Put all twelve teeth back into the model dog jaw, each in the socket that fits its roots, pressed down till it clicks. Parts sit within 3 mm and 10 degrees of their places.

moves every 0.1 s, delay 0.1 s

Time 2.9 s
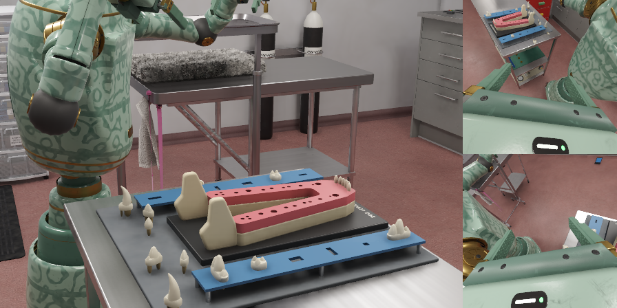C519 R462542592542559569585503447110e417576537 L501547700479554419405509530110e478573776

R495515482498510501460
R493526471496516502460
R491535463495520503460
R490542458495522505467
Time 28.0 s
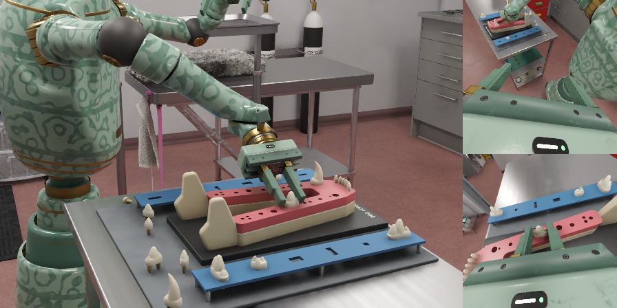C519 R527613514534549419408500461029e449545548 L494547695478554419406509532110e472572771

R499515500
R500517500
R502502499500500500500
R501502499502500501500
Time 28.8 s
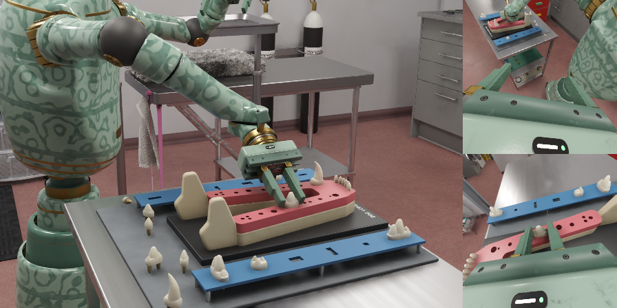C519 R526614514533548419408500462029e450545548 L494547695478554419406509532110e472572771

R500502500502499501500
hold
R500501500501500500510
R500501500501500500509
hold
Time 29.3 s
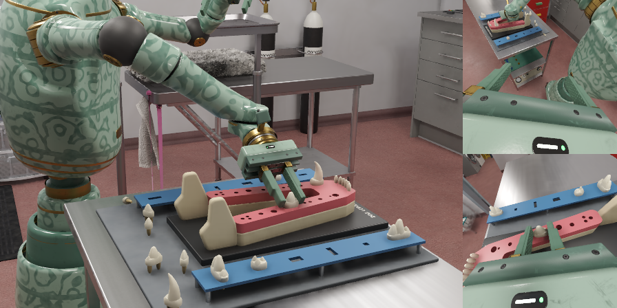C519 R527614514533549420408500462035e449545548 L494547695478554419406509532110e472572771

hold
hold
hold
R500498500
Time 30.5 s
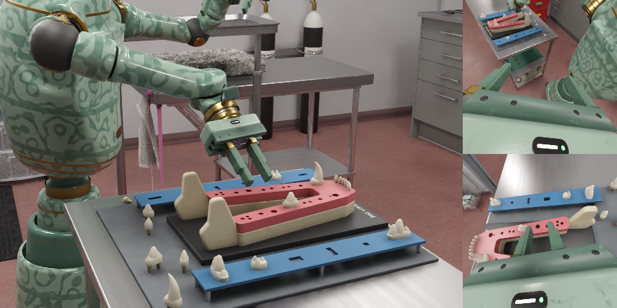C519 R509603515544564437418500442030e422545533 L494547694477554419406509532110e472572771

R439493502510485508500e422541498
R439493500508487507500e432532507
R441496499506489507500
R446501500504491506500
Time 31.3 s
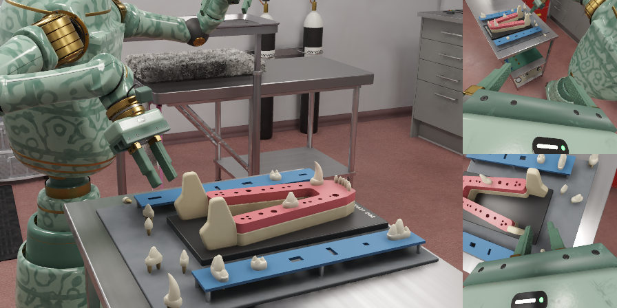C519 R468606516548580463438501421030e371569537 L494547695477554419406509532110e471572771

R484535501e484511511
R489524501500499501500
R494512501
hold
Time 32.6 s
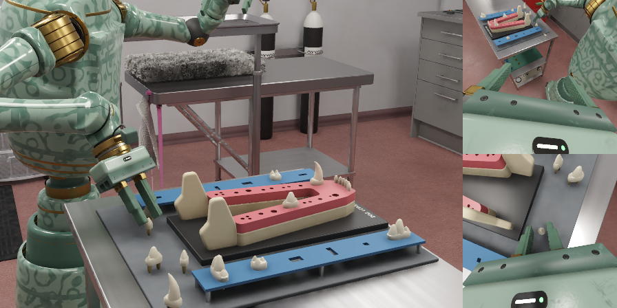C519 R461622513548580464439500421027e364575542 L494547694478554419406509532110e471572771

hold
R500501500
hold
R500500500500500500473
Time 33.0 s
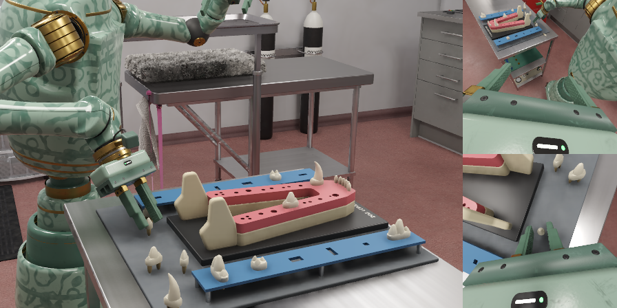C519 R461624513548580464439500420027e364575542 L494547694478554419406509532110e471572771

hold
hold
hold
hold
hold
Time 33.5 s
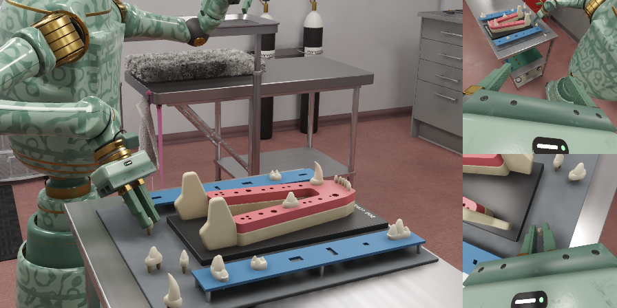C519 R462624513548580464439500420013e364575542 L494547694477554419406509532110e471572771

R501488501
R505476501500501500500
R514462501500503500500e516489489
R523454501500505500500e527486484
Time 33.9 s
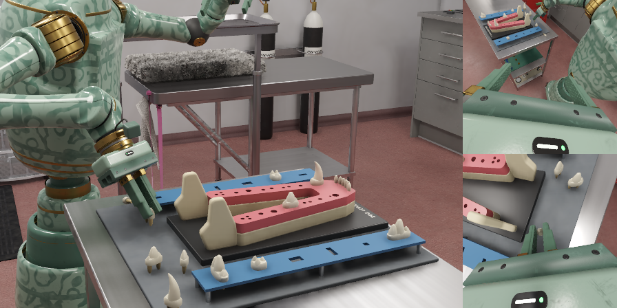C519 R463617514547580463439500421013e365574541 L494547694478554419406509532110e471572771

R527452502500505500500e533484483
R529457502499506500500
R534473503499507500500
R543489504500509500500
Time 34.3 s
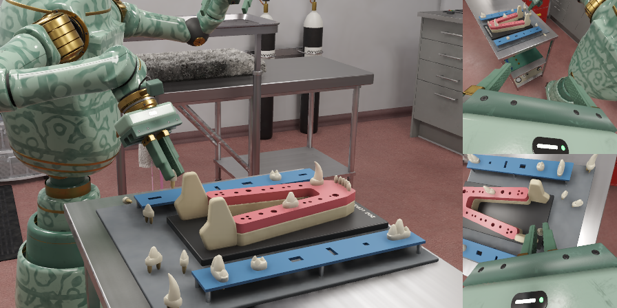C519 R475599515545580460433501426013e377567535 L494547694478554419406509532110e471572771

R553501505500510500500
R559506506500511500500
R562508507499512500500
R563508506499512500500
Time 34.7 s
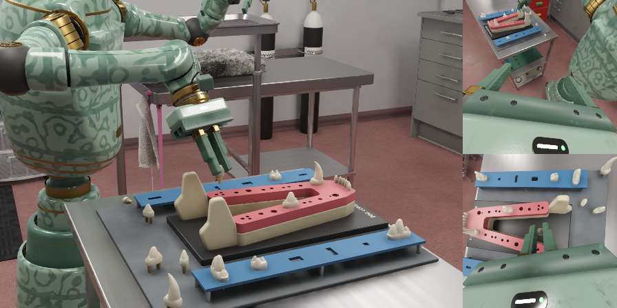C519 R498600517537581454422501437013e402554530 L494547694478554419406509532110e471572771

R563508506499512499500
R563507506500512499500
R559508506500511499500e569496535
R554508505500510499500e561502539
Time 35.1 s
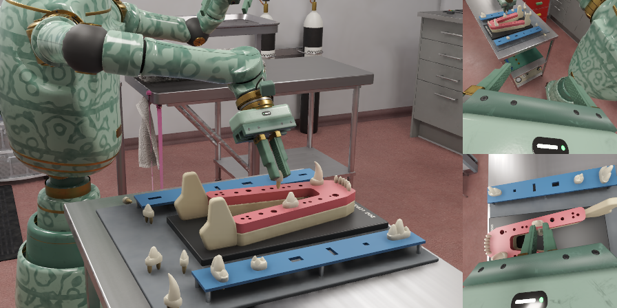C519 R525604520528581448412500452013e435547538 L494547694478554419406509532110e471572771

R541505504499507499500e548504535
R527504503499504499500e532506526
R513501500499502499500e515504514
Re505503504
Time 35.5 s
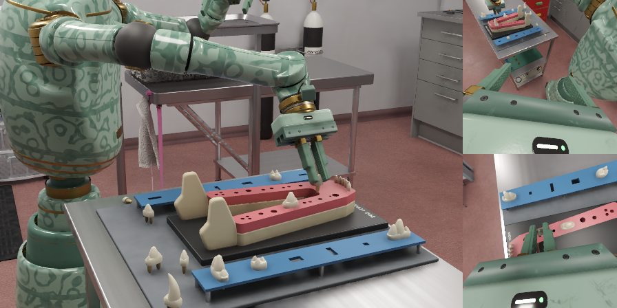C519 R540607522523581446408500461013e455548552 L494547695478554419406509532110e472572771

R499500499500500500500
hold
hold
R500500501
R500502503
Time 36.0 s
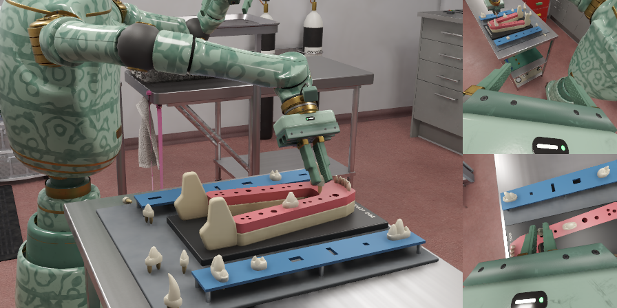C519 R541607522523580445408500461013e456549554 L494547695477554419406509532110e471572771

R501503505
R501503504
R500504503
R499505501
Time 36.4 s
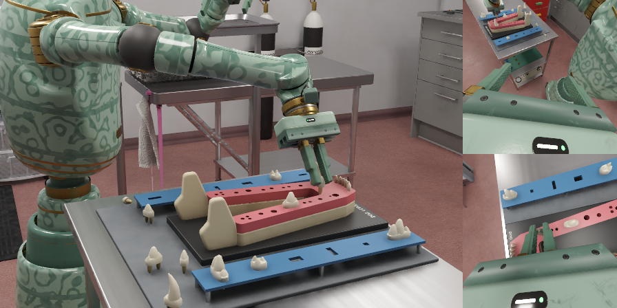C519 R541608523523580445408500461013e457549554 L494547695477554419406509532110e472572771

R499505500500499500500
R500505500
R500505500
R500506500
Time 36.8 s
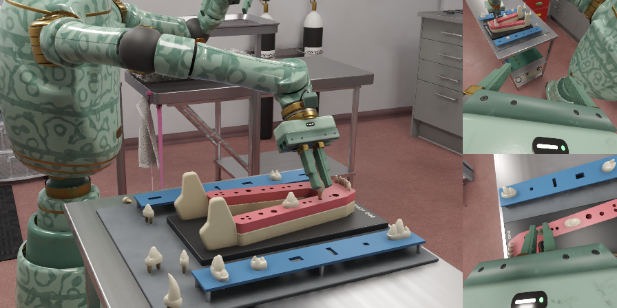C519 R541611523524580445408500460013e457550554 L494547694477554419406509532110e472572771

R499505500
R499505500
R499505500
R499506500
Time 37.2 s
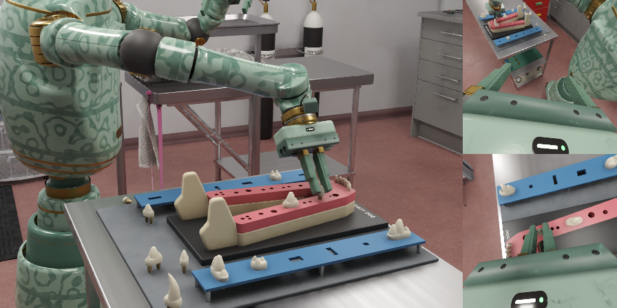C519 R541613523524580445408500460013e457552554 L494547695477554419406509532110e472572771

R500506500
R500505500
R499508500
R499510500
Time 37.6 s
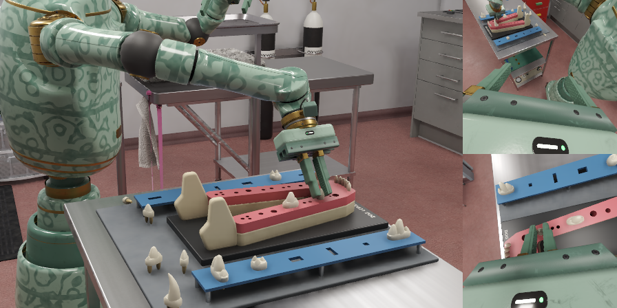C519 R541615523524580445408501461013e458553555 L494547695478554419406509532110e471572771

R499512500
R500514500
R500516500
R500502499501500501500
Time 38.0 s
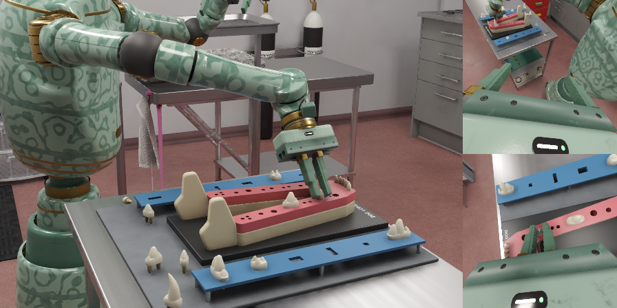C519 R541615523525579444408501461013e458553555 L493547695478554419406509532110e471572771

hold
hold
hold
hold
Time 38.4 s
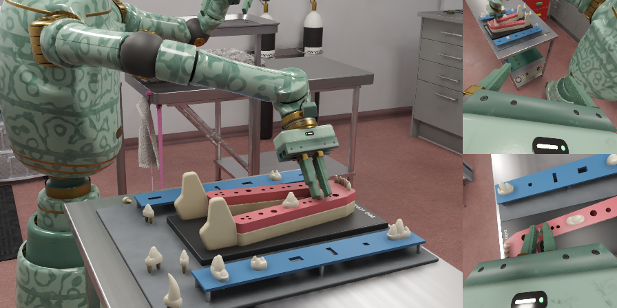C519 R541615523524580445408501461013e458553554 L494547695478554419406509532110e472572771

hold
R500501500501500501500
R499500500501500501510
R499500500501500500509
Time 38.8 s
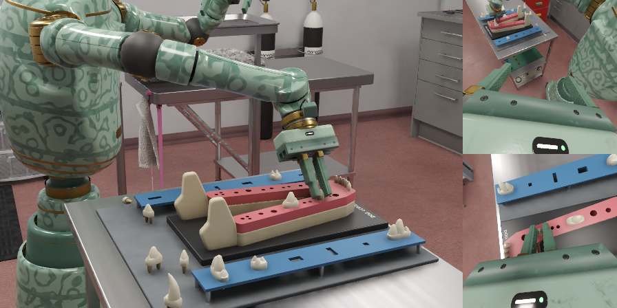C519 R541615523524580445408500461013e458553555 L494547695478554419406509532110e471572771

hold
hold
R500499500
hold
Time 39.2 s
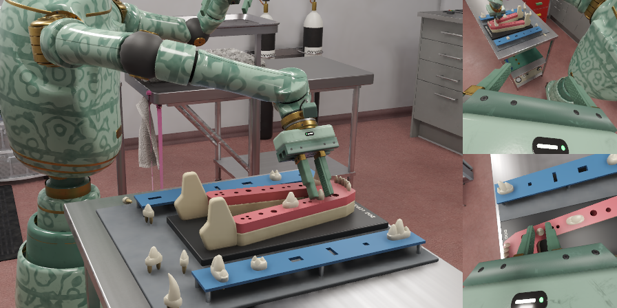C519 R541615523524580445408501461022e457553554 L494547695478554419406509532110e472572771

R500498500
R499491500
R499481500
R499470499
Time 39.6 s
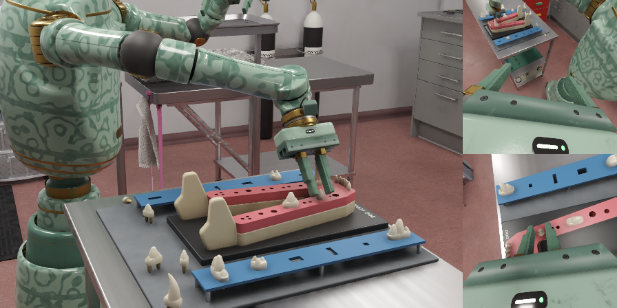C519 R541613523524580446408501461022e457552554 L494547694477554419406509532110e472572771

R499464499
R499468500
R499476500
R499488499
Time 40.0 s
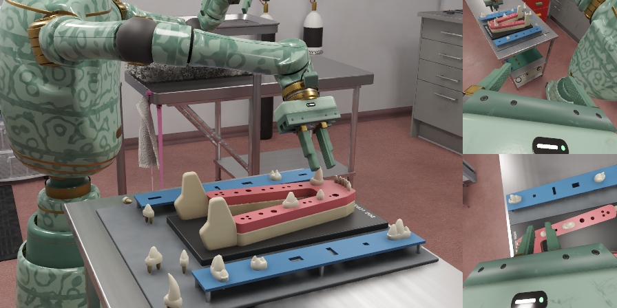C519 R541600523524581446408501460022e456546553 L494547695477554419406509532110e472572771

R500495499
hold
hold
R499500501
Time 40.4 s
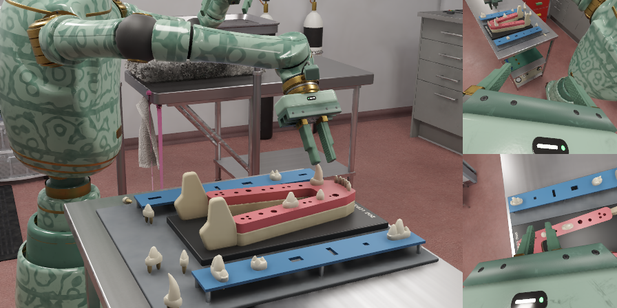C519 R541598523524581446408501460022e456544554 L494547694477554419406509532110e472572771

B501500499
B503501498
B506502496
B508503495
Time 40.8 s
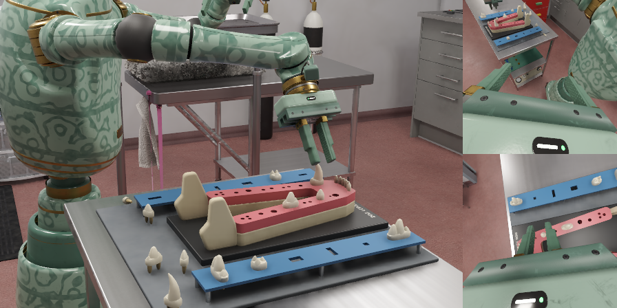C519 R541598523524581446408501461022e456544553 L495547694477554419406509532110e472572771

B510504494
B512504492
B514504491
B516505489
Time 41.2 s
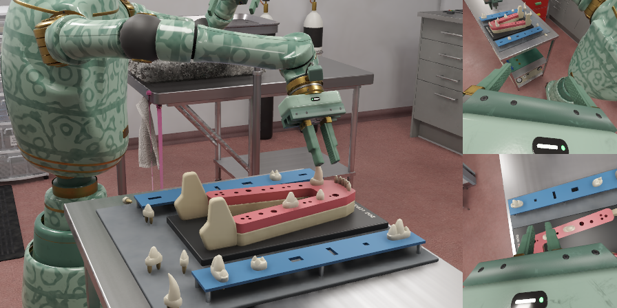C519 R543598521523580445407501463022e458544553 L500547693476554419406509534110e478572771

B518506488
B520507487
B521507487
B522508486
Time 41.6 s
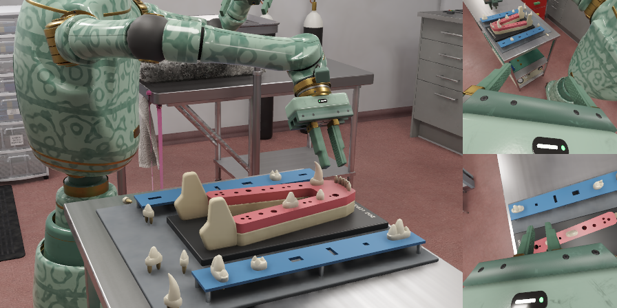C519 R545598518521581444406501466022e462544553 L508547691473554420408509537110e489572769

B523508485
B524508484
B525508484
B525508484
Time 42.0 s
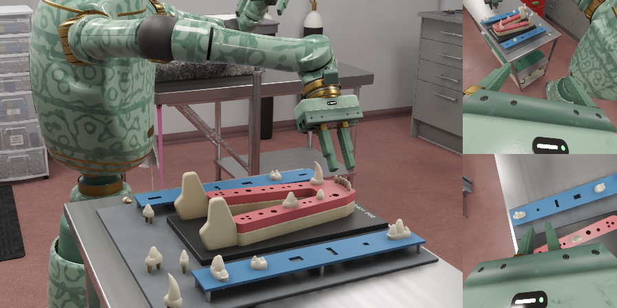C519 R548598513518581444405501470022e466544552 L519547689469554422409509541110e503572767

B526508483
B526508483
B525509484
B524509485
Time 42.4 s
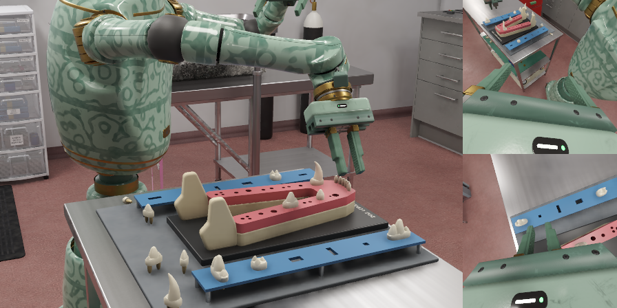C519 R552598508516581443403501475022e471544551 L531547684465554423412509546110e518572764

B524508485
B523507485
B522507485
B521507486
